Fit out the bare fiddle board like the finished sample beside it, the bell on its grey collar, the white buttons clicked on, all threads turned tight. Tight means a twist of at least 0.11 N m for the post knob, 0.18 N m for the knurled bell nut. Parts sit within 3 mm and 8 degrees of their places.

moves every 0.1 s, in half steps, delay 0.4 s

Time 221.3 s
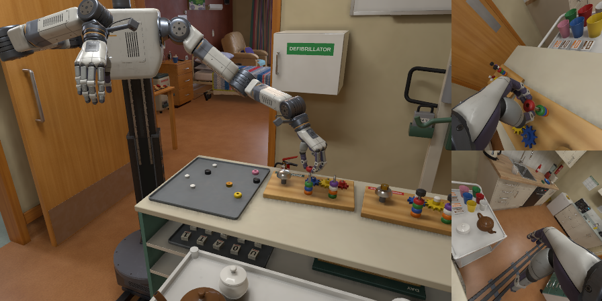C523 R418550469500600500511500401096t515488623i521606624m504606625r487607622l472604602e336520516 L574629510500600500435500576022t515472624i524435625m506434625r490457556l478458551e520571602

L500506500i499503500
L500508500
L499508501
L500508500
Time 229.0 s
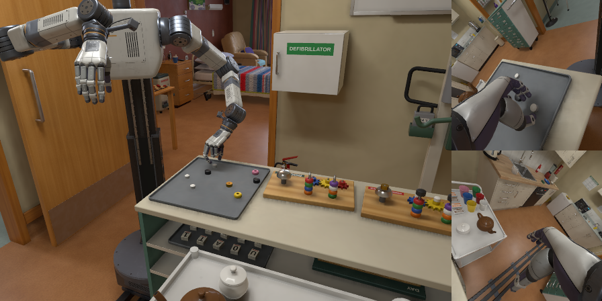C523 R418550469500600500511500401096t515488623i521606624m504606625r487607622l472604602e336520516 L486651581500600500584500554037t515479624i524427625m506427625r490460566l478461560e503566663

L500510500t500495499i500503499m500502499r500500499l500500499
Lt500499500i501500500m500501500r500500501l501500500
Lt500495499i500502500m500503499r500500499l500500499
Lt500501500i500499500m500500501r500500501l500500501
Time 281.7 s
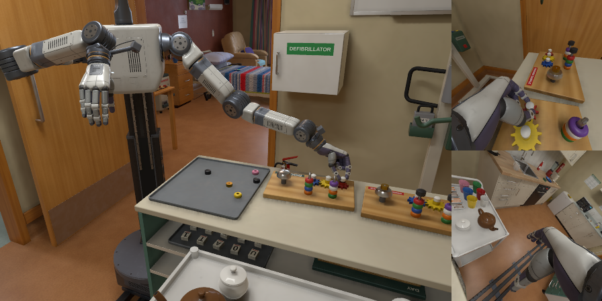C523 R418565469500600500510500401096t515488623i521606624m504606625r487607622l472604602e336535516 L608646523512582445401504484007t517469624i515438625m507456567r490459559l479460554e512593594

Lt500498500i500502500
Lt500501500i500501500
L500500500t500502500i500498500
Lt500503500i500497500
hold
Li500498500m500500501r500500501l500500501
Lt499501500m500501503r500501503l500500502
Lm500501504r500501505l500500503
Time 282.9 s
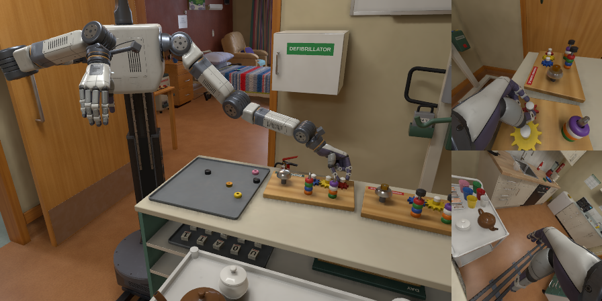C523 R418565469500600500510500401096t515488623i521606624m504606625r487607622l472604602e336535516 L608647523512582445401504484012t516472625i515434626m507457569r490459561l479460555e512593594

L501484499m500499502
L503480500l500501501
L504484501t499500500
hold
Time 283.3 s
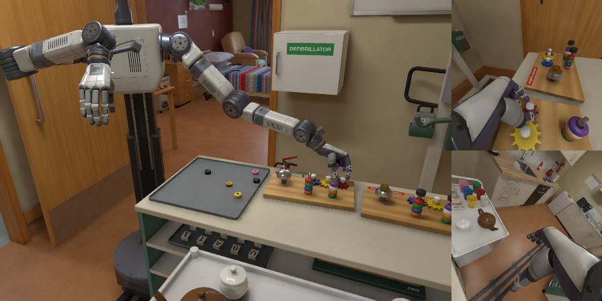C523 R418565469500600500511500401096t515488623i521606624m504606625r487607622l472604602e336535516 L608646523512582445401504484012t516473624i515434626m506458572r490460565l478460558e512593594

Lm500500501
Ll501500500
hold
Lt500495500i500506500
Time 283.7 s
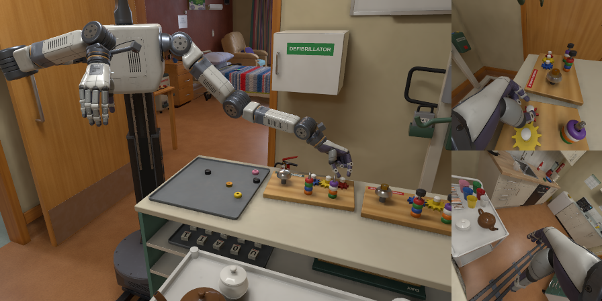C523 R418565469500600500511500401096t515488623i521606624m504606625r487607622l472604602e336535516 L609643524512582445401504484012t515473624i515434626m506457574r490460566l478461560e512593595

hold
Lt500495500i500506500
Lt500495500i501506500
Lt500495500i501506500
Lt500495500i501506500
Lt500495500i501506500
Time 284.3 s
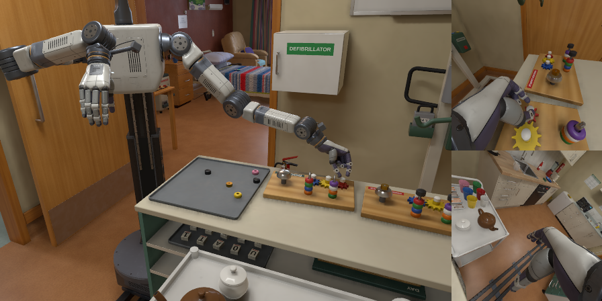C523 R418565469500600500510500401096t515488623i521606624m504606625r487607622l472604602e336535516 L609643523512582445401504484006t515469625i515439626m506457574r490460566l479461560e512593595

Lt500495500i500505500
L500502500t500495500
L500506500t500496498i500506498
L500512500t502485494i503515494m500500498r500500498l500500498
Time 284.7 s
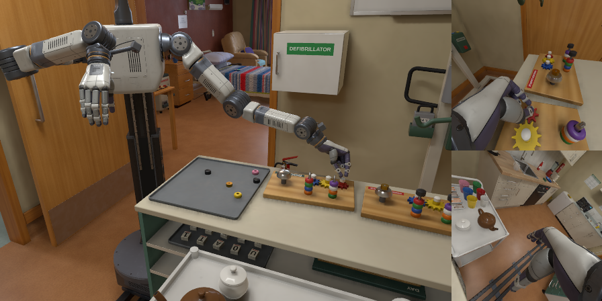C523 R418565469500600500511500401096t515488623i521606624m504606625r487607622l472604602e336535516 L609643523512582445401504484000t515463625i516445626m506457574r490460566l479461560e512593595

L500516500t500492497i501508497m500500497r500500497l501500497
L500520500t500493498i500503499m500500497
L501524501501500501500t499494498m500500497r500500497l500500497
L501530501t500490497i501506498m500500497
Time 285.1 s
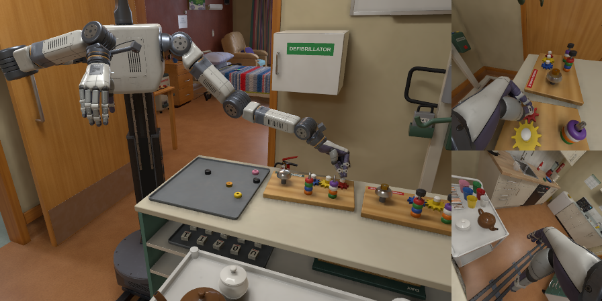C523 R418565469500600500511500401096t515488623i521606624m504606625r487607622l472604602e336535516 L609643523512582445401504484000t515461625i517450625m506457574r490460566l479461560e512593595

L501532501r499499499l500499499
Li501506498
Lm500500501
Ll500500501
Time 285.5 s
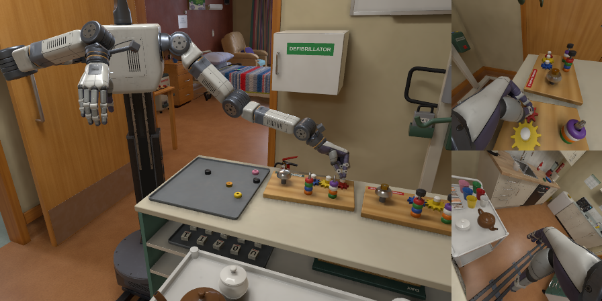C523 R417565469500600500510500401096t515488623i521606624m504606625r487607622l472604602e336535516 L609644523513582444401504484000t516462625i517451625m506457571r491460562l479461556e512592594

Lr500500501
L501534501
L501544501
L500556500
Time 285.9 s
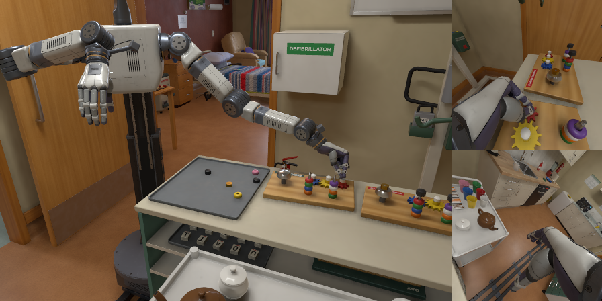C523 R417565469501600500511500401096t515488623i521606624m504606625r487607622l472604602e336535516 L609644523513582444401504484000t516463625i517452625m506457569r490459562l479460556e513592594

L500566500
L501570499
L501570499
L501560499
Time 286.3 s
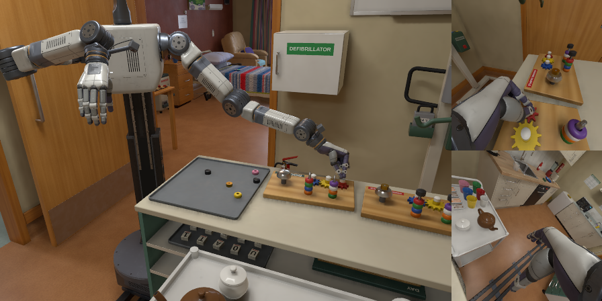C523 R416564470501600500510500401096t515488623i521606624m504606625r487607622l472604602e336535516 L609644523513581443401505484000t517463625i518453624m506457570r490459563l479460556e513592593

L499538499
L496518499t499485496i501504499
L499498499t499484496i501505498r500500499
L499490499t499484495i501507497m500500499l500500499
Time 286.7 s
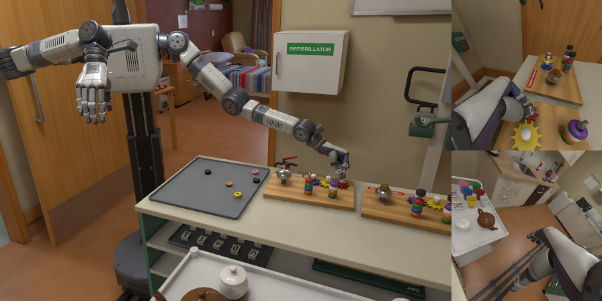C523 R415564470501600499511499401096t515488623i521606624m504606625r487607622l472604602e336535516 L609644524514580442401506484000t517465626i518454624m506457570r490459563l479460556e513591592

L500490500t500484494i501510496
Lt500491498i500503499
Lt501488496i501509496
L500498500t501491497i501506497
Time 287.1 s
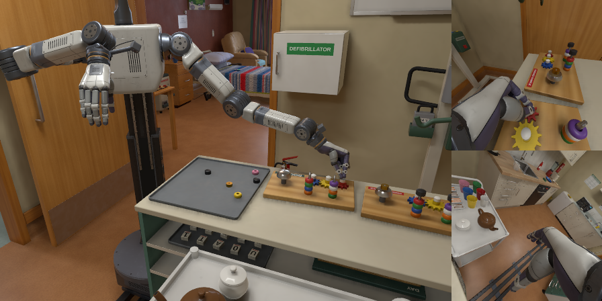C523 R418565469500600500510500401096t515488623i521606624m504606625r487607622l472604602e336535516 L609644523512582445401504484000t516463626i518452625m506457570r490459562l479460556e512593594

Lt502486495i502512495l501500500
Lt502483494i502515494
L497502497t501492496i500507497m500500501r500500501l501500501
Lt501506500i498494500m500500504r500500502l500500502
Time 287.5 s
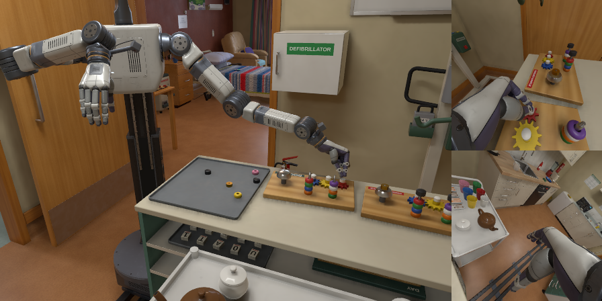C523 R417565469500600500510500401096t515488623i521606624m504606625r487607622l472604602e336535516 L609643524512583445401504484000t515460625i517450625m506457569r490460562l478460556e512593595

L497500497t500516500i496484500m500500505r500500504
L499500499i498482501r500500502l500500502
L499504499i498488500r500500502l500500502
L500508500
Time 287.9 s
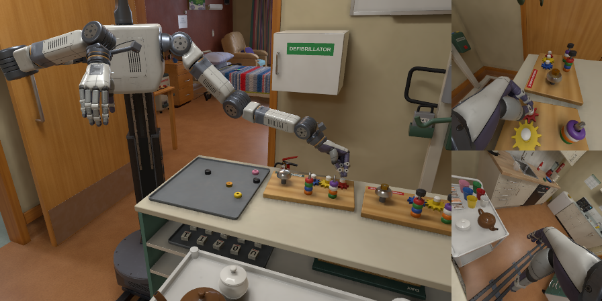C523 R418565469500600500511500401096t515488623i521606624m504606625r487607622l472604602e336535516 L609643523512583445401504484000t515459624i519449625m506457570r490460562l479460556e512593595

L500516500i499499500r500500501
L500520500l501501501
L500518500
L500512500
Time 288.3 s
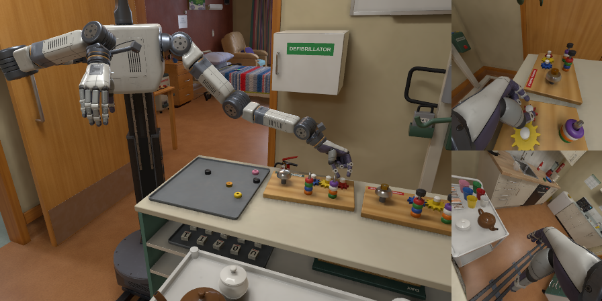C523 R418565469500600500511500401096t515488623i521606624m504606625r487607622l472604602e336535516 L608643523512583445401504484014t515474624i516433626m506457574r490460565l478460559e512593595

hold
hold
hold
Lt500495500i500506500
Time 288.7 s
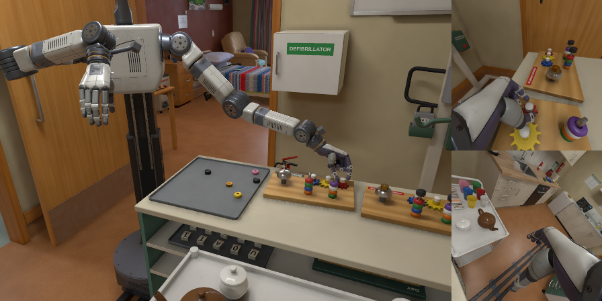C523 R418565469500600500510500401096t515488623i521606624m504606625r487607622l472604602e336535516 L608647523512583445401504484015t515474624i515432626m506457574r490460566l479461560e512593593

hold
Lt500495500i500506500
Lt500496500i501507500
Lt500496500i500502499
Lt500498499i501505498m500500499r500500499l500500499
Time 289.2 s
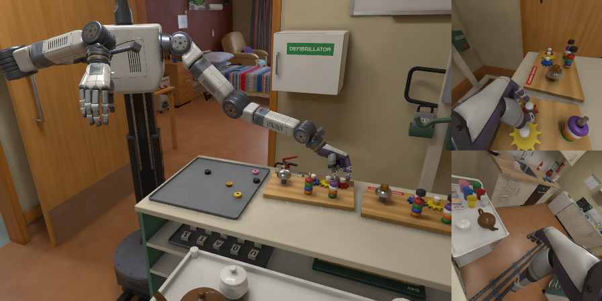C523 R418565469500600500510500401096t515488623i521606624m504606625r487607622l472604602e336535516 L608647523512583445401504484012t515472624i515434626m506457574r490460566l479461560e512593593

Lm500500498r500500498l500499498
L500498500m500500497r500500497
L500494500l500499498
L500490500
L500486500
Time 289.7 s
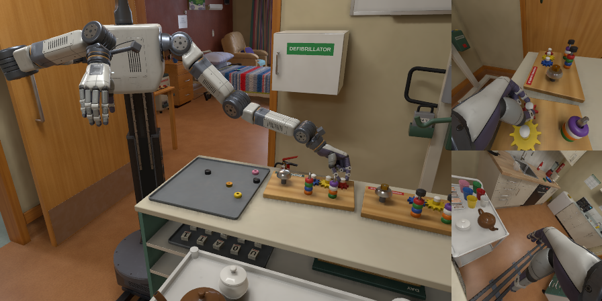C523 R418565469500600500511500401096t515488623i521606624m504606625r487607622l472604602e336535516 L608647523512583445401504484007t515469625i515438626m506457574r490460566l479461560e512593593

L499482501
L499484501m500500499e503500514
L499488501r500499499
L500490500
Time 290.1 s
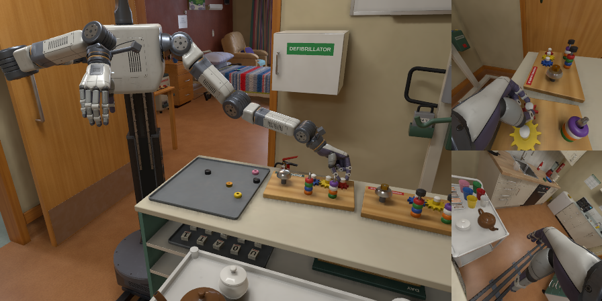C523 R418565469500600500511500401096t515488623i521606624m504606625r487607622l472604602e336535516 L609647523512583445401503484008t515470624i516438626m506456571r490460563l479460557e512593593

L500494500t500498501i500501501m500500504r500500503l500501503
hold
Lt500497501i500502501
Lt500495500i500504500
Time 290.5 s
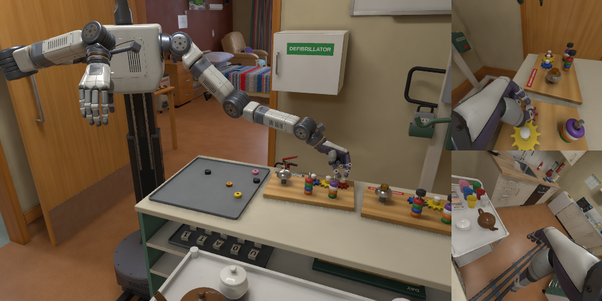C523 R417565469500600500510500401096t515488623i521606624m504606625r487607622l472604602e336535516 L608643523512583445401504484004t515468624i516442624m506456571r490460563l479460557e513593595

Lt500494500i500505500
Lt500494500i501506500
Lt500495500
Lt500498499i500502499
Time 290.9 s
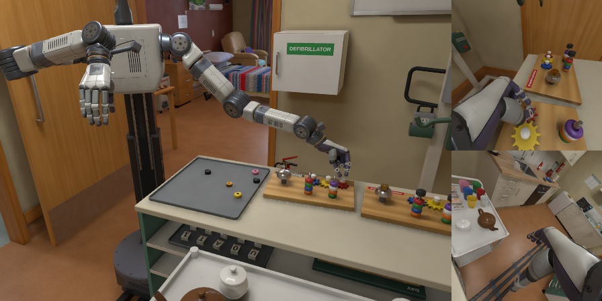C523 R418565469500600500510500401096t515488623i521606624m504606625r487607622l472604602e336535516 L608642523512583445401504484002t515466625i516443626m506457574r490460566l478461560e512593596

L494484500503500500500t500502500i500498500
L486464503504502501500t500510500i498485502
L473458505514504502500t500517500i498479501
L461472507526506505500t500517500i498478501
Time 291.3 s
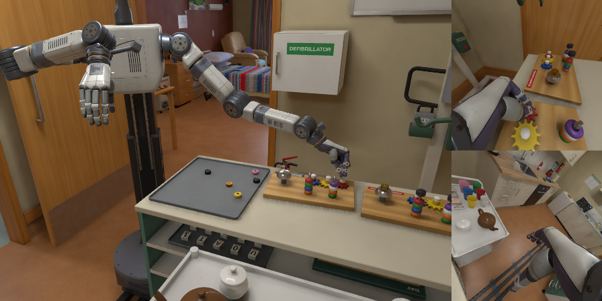C523 R418565469500600500511500401096t515488623i521606624m504606625r487607622l472604602e336535516 L608642523512583445401504484000t515461625i517448626m506456575r490460566l478461560e513593596

L449484508534506504500i499483499
L445492509536506506500t500505499i500493498
L445494509536506506500
L445494509536506506500
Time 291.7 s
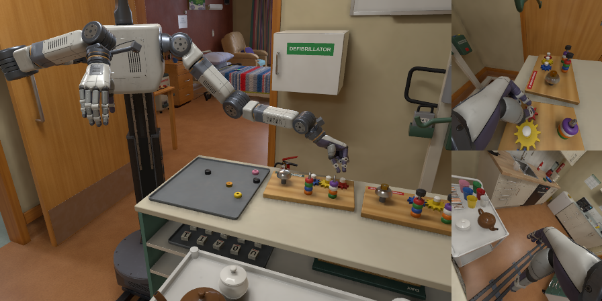C523 R418565469500600500511500401096t515488623i521606624m504606625r487607622l472604602e336535516 L606637524511585448401504485006t515469625i516439628m506456575r490460566l478461560e512594599

L442494509536508506500
L444496511534508507500
L452496507531506507500
L462496506526504505500
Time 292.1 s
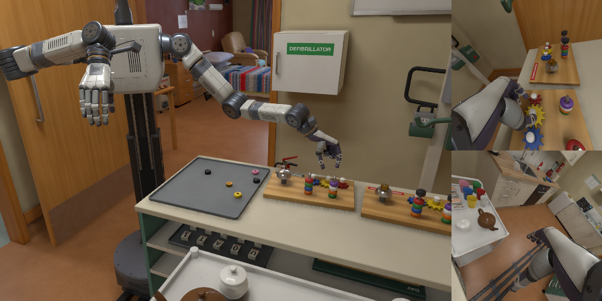C523 R418565469500600500510500401096t515488623i521606624m504606625r487607622l472604602e336535516 L595635527506595470401503490024t515480624i515426626m506456575r490460566l478461560e511595601

L477498504516504504500
hold
L500500500
hold
